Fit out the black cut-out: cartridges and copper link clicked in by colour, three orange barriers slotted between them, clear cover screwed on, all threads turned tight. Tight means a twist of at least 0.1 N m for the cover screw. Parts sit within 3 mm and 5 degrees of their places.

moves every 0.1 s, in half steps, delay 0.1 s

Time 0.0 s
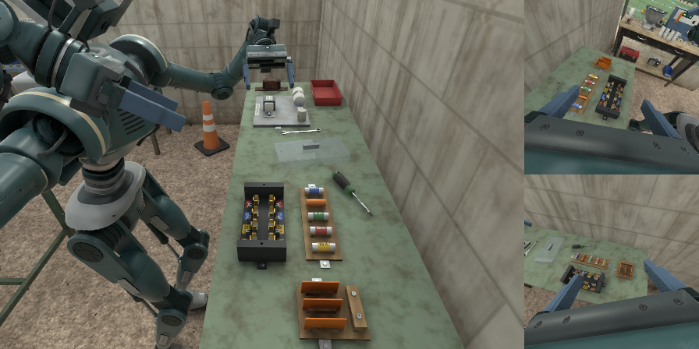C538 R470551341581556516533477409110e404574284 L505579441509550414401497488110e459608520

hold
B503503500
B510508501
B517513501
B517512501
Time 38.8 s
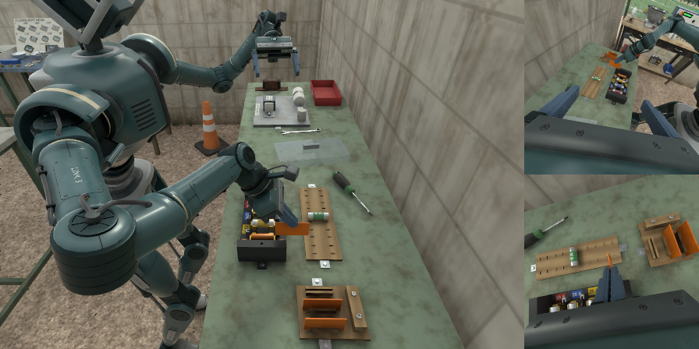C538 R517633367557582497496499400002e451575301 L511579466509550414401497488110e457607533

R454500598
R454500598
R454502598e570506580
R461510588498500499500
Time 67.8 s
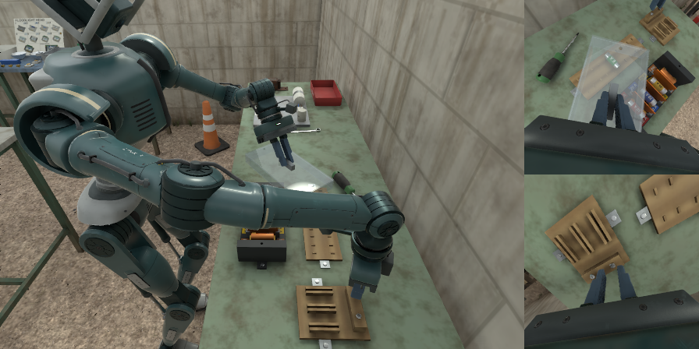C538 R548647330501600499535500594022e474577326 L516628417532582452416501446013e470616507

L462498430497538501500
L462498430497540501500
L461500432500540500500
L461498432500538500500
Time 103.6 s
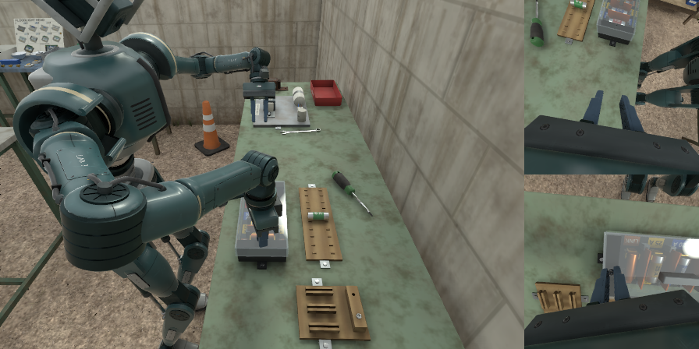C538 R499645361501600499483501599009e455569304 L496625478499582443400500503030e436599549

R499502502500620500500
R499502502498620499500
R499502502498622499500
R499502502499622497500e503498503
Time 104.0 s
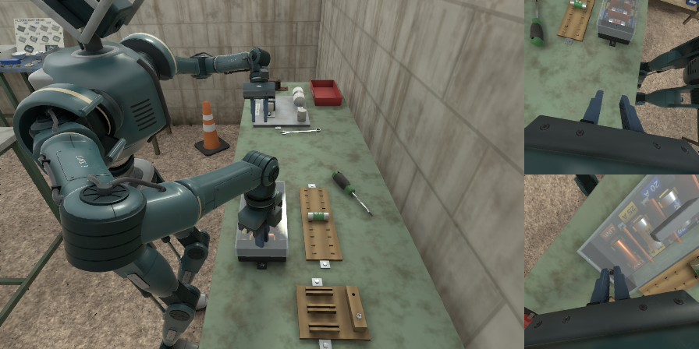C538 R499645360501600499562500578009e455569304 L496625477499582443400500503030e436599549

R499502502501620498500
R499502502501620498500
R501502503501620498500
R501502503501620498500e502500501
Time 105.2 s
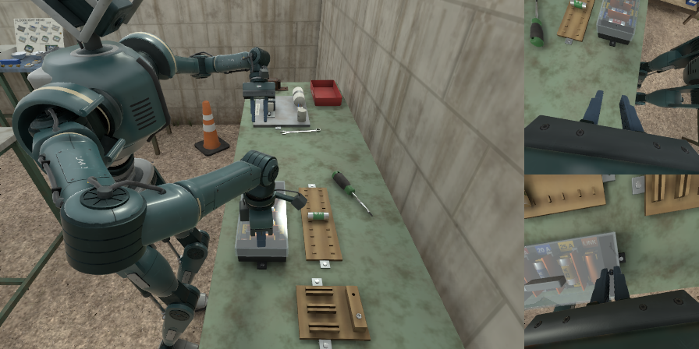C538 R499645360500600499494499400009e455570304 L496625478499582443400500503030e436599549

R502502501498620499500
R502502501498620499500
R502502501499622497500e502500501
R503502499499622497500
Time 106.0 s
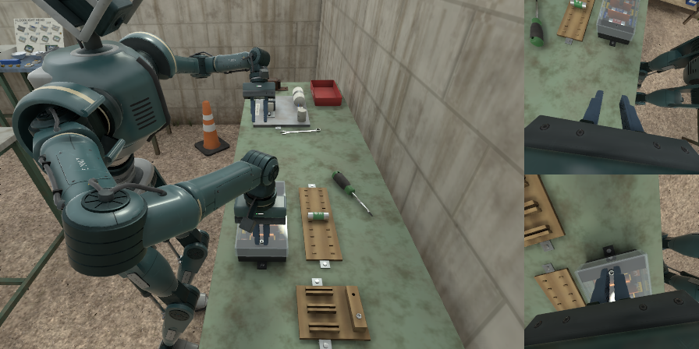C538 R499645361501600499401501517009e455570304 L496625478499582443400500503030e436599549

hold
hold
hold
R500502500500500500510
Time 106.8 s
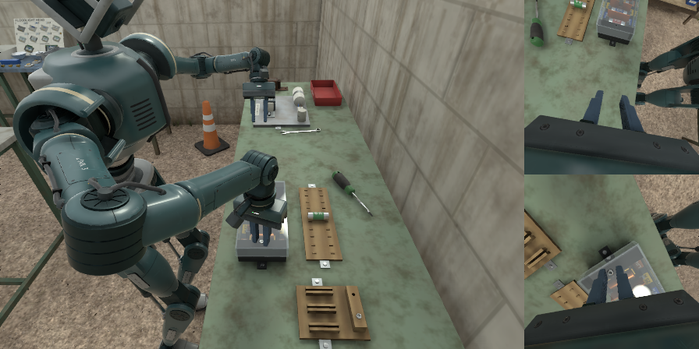C538 R499645361500600499408501538017e455570304 L496625478499582443400500503030e436599549

R503502497500428500500
R503502499500392500500
R502502501499380502500e502494501
R499502502499380502500
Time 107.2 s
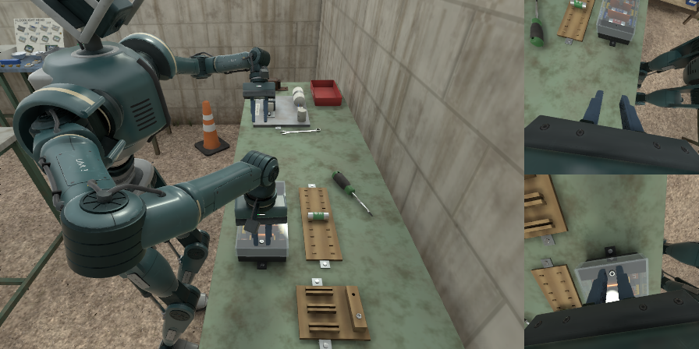C538 R499645360501600499401501486017e454571304 L496625478499582443400500503030e436599549

R499502502499378502500
R499502502501378503500
R497502501501378503500e500496500
R498502499499380502500
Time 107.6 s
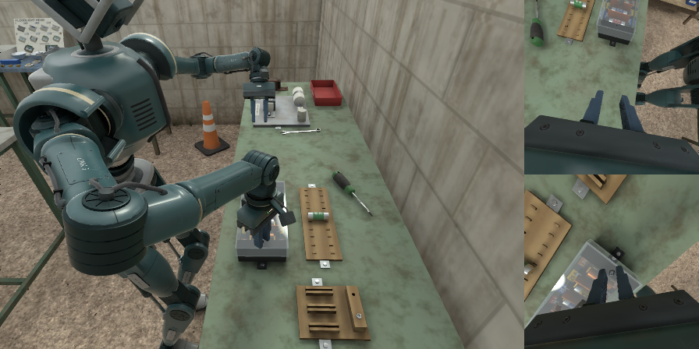C538 R499645361500600499446499416017e455570304 L496625478499582443400500503030e436599549

R498502499500378500500
R499502502499378502500e502498501
R500502500499378502500
R500502500499378502500
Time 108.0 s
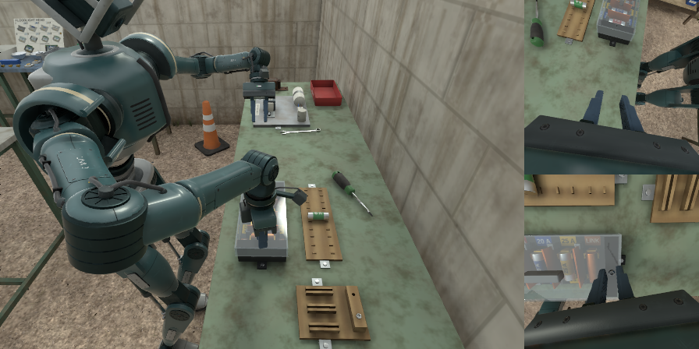C538 R499645361501600498529498404017e455570304 L496624478499582443400500503030e436599549

R500502500501378503500e500496500
R498502499499400502500
R498502499500432500500
R498502499500464500483
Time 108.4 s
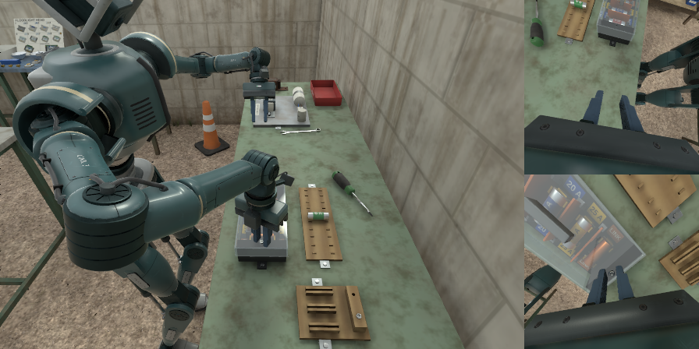C538 R499645361501600498587498451017e455569305 L496625478499582443400500503030e436598549

hold
hold
hold
hold
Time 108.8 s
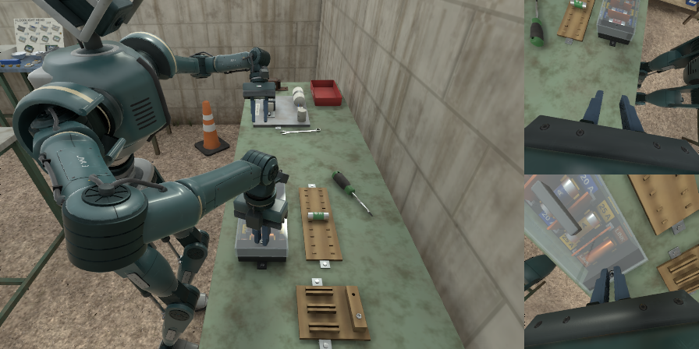C538 R499645361501600499592498461009e455569304 L496625478499582443400500503030e436598549

hold
R501502498500528500500
R499502497500576500500
R499502497500612500500e501500503
R499502497500626500500
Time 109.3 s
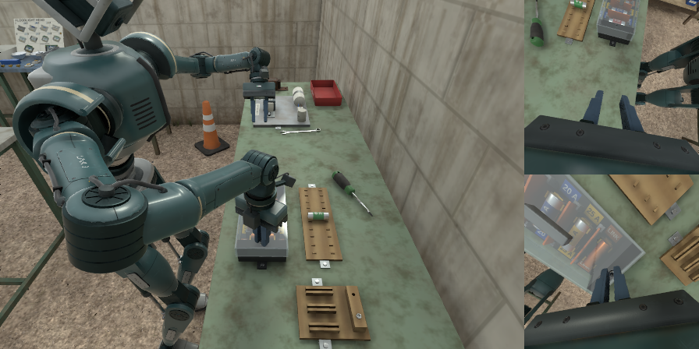C538 R499645361501600499574498433009e455569304 L496625478499582443400500503030e436598549

R498502499498628499500
R498502499498628499500
R498502499498628499500e502498501
R497502501500628500500
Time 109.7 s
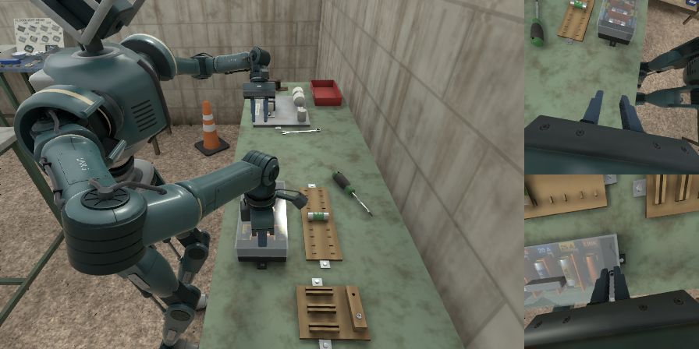C538 R499645360501600499496499400009e455570304 L496624478499582443400500503030e436599549

R497502501498628499500
R497502501498628499500
R499502504500628500500e502500501
R499502504500628500500
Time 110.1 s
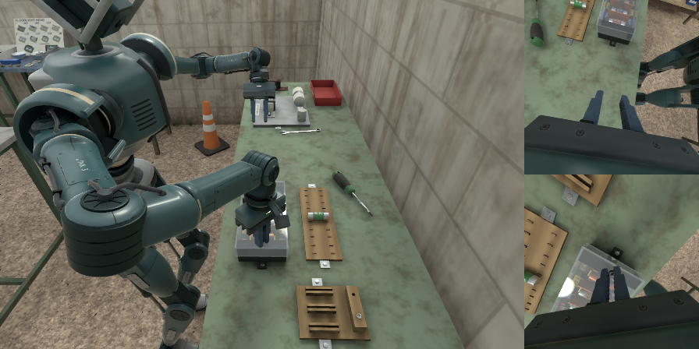C538 R499645360501600499419500441009e454570304 L496625478499582443400500503030e436599549

R499502504501628498500
R500502504501630498500e500502500
R501502503500602500500
R502502501500554500500
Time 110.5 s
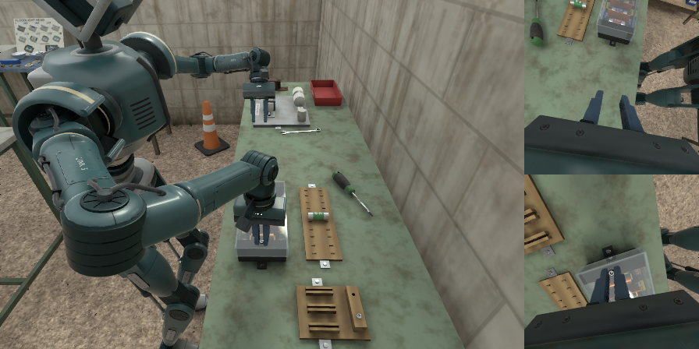C538 R499645361501600499403501524010e454570304 L496625478499582443400500503030e436598549

R500502500500518500500
hold
hold
R500502500500502500510
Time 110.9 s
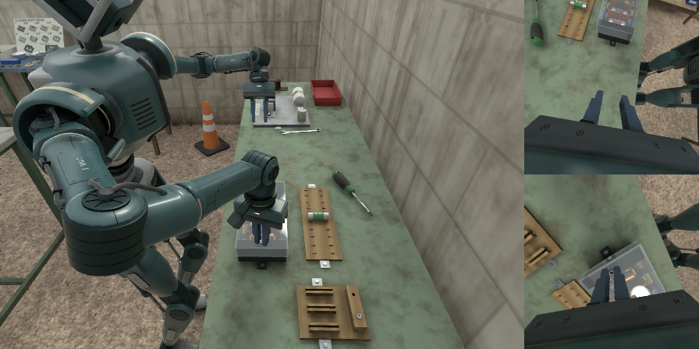C538 R499645361501600499407501537009e455570304 L496625478499582443400500503030e436599549

R500502500500502500508
hold
hold
R500502500500476500500
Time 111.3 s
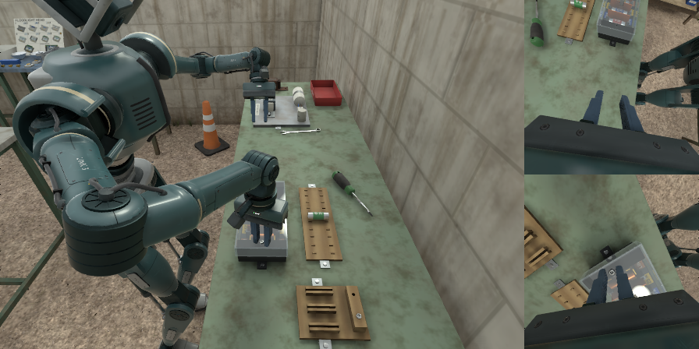C538 R499645361501600499407501537017e455570304 L496625478499582443400500503030e436599549

R498502499500432500500
R498504499499396502500
R498504499499384502500e503496503
R501504498499382502500
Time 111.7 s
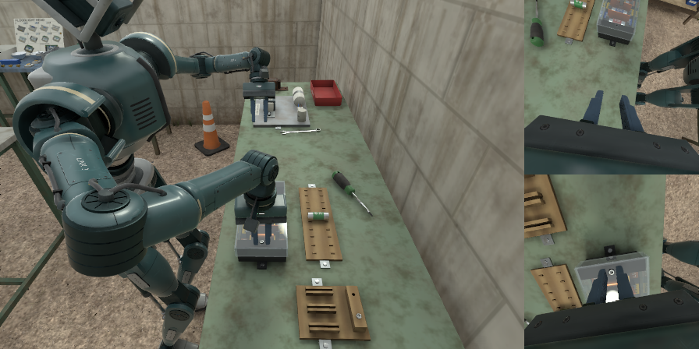C538 R499645361501600499401501487017e455571304 L496625478499582443400500503030e436599549

R500504500499382502500
R499504502499382502500
R497504503501382503500e503496503
R497504503500380504500
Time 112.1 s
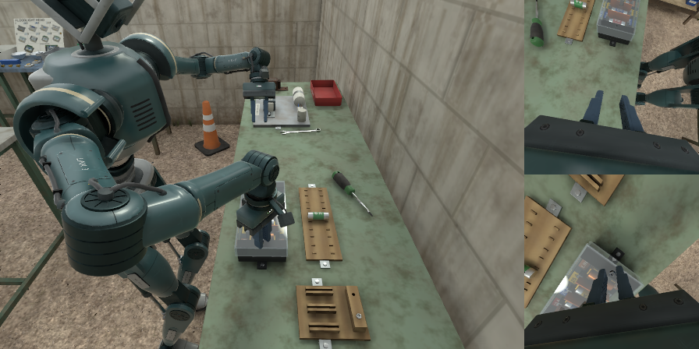C538 R500645360501600498443500418017e455570304 L496625478499582443400500503030e436599549

R497504501499380504500
R497504501499380502500
R496504500499380502500e500496500
R496504499499400502500
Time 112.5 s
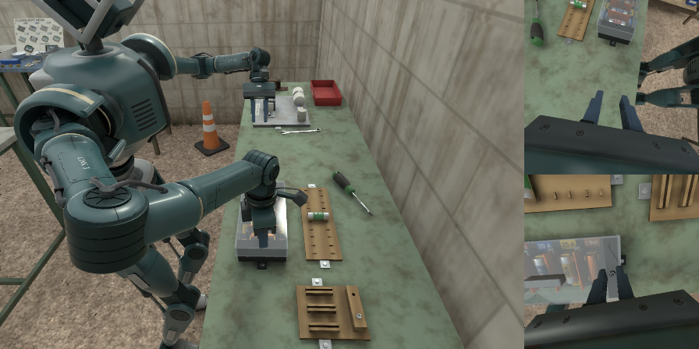C538 R499645361501600499523498403017e455570304 L496625478499582443400500503030e436599549

R496504499499434502500
R498504499499466502483
hold
hold
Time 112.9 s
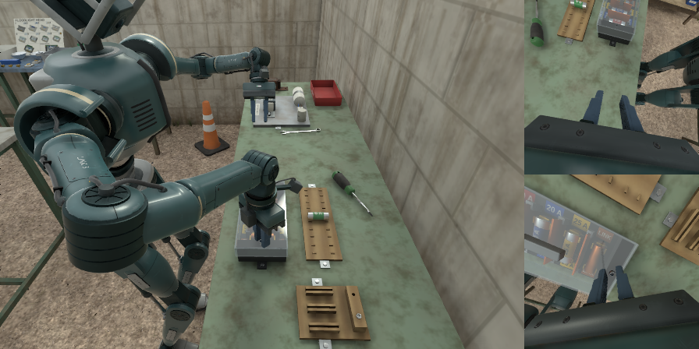C538 R499645361501600499561498421013e455569304 L496625478499582443400500503030e436599549

hold
hold
hold
R498504499500526500500
R498504499500572500500
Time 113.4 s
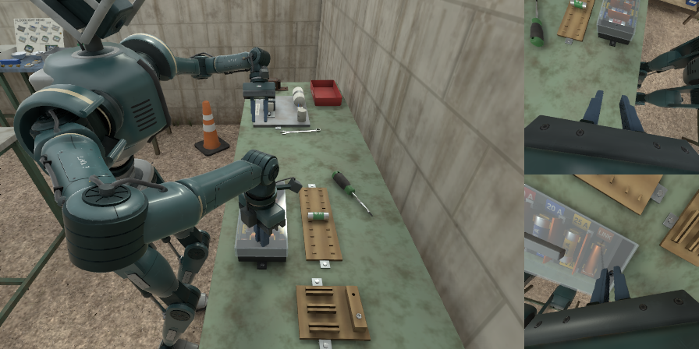C538 R499645361501600499561498421010e455569304 L496625478499582443400500503030e436599549

R498504499500610500500e502500501
R498504499500626500500
R497504501500626500500
R499504502500626500500e503502503
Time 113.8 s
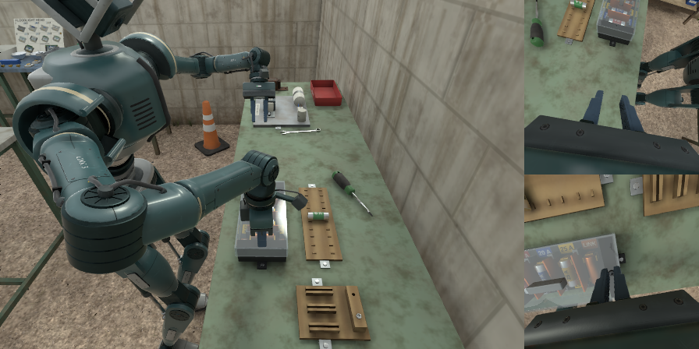C538 R499645360501600499492499400010e455569304 L496625478499582443400500503030e436599549

R499504502498626499500
R499504502498626499500
R502504501498626499500
R502504501499628497500e502500501
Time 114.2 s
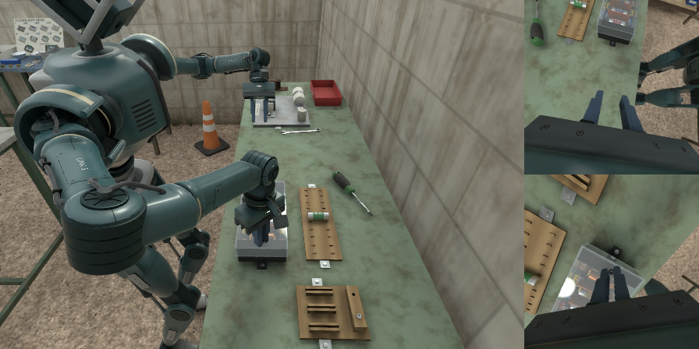C538 R499645361500600499418500442010e455570304 L496625478499582443400500503030e436599549

R503504499499626497500
R503504499500626500500
R501504498500600500500
R501504498500554500500
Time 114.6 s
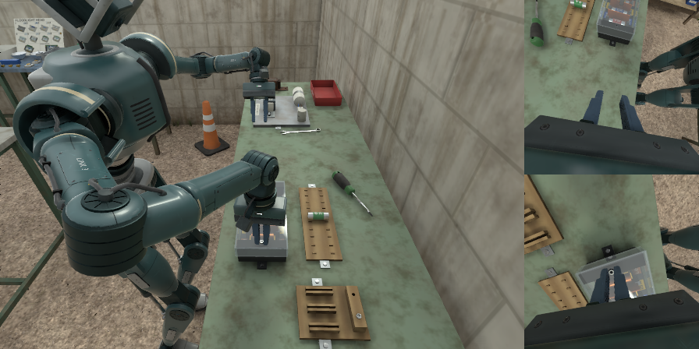C538 R499645361501600499403501524010e455571304 L496625478499582443400500503030e436599549

hold
hold
R501504498498502499510
R501504498498502499509
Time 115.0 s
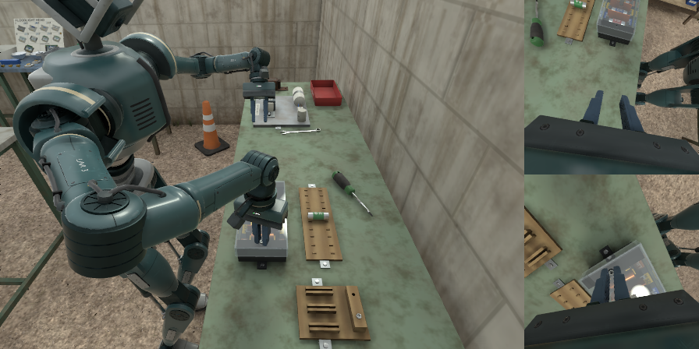C538 R499645361501600499407501537009e454571304 L496625478499582443400500503030e436599549

hold
hold
R496502500e500494500
R496490500e501488503
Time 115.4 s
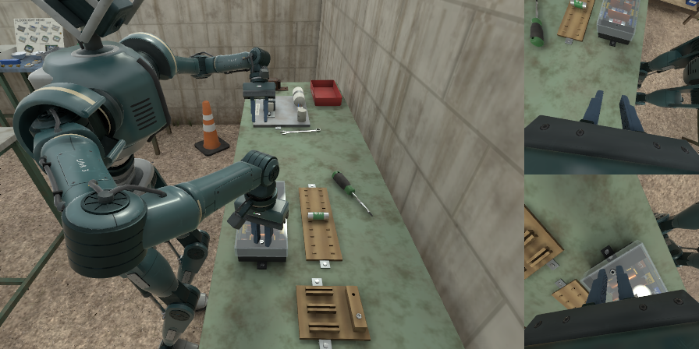C538 R500645360501600499407502538018e454571304 L496625478499582443400500503030e436599549

R501472498499496502504
R520454486500474500500
R537450471500450500500
R553468456500426500500
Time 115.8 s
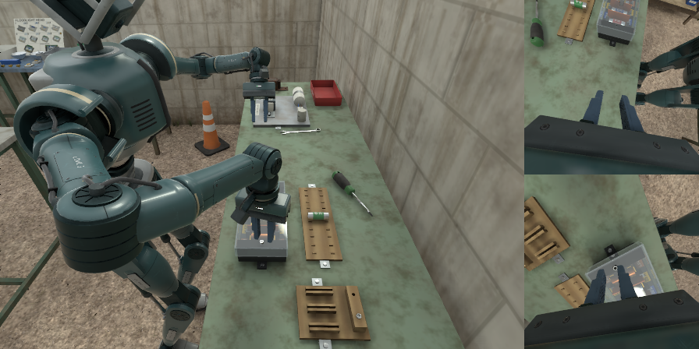C538 R501639359501600499404501526022e454568304 L496624478499582443400500503030e436599549

R563486447500408500500
R567500442499398502500
R569502443499398502500e517498513
R569502443500398500500
